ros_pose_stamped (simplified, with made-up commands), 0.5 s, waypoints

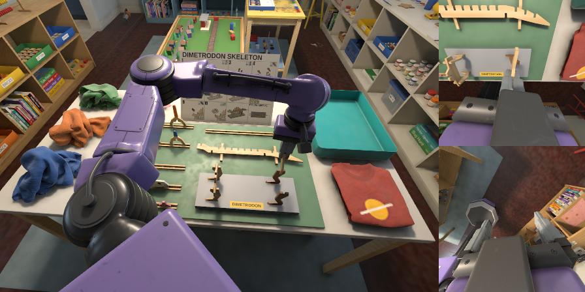R 416 -569 379, 0 0 -100, 0 -100 0, 94. L 495 201 197, 0 1 -100, 54 -84 0, 5. Base. Head 47 50. Camera 102 56 677, 43 47 -77, 74 -68 0
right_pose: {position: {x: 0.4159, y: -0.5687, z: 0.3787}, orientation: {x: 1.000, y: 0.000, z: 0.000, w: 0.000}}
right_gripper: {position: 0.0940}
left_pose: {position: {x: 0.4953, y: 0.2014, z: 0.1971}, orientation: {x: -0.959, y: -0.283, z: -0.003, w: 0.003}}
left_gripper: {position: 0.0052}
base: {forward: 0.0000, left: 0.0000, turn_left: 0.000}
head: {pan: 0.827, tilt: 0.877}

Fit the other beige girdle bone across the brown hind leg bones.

right_pose: {position: {x: 0.4160, y: -0.5685, z: 0.3790}, orientation: {x: 1.000, y: 0.000, z: 0.000, w: 0.000}}
left_pose: {position: {x: 0.4699, y: 0.1638, z: 0.1491}, orientation: {x: -0.930, y: -0.368, z: 0.001, w: 0.001}}
left_gripper: {position: 0.0002}
head: {pan: 0.826, tilt: 0.877}
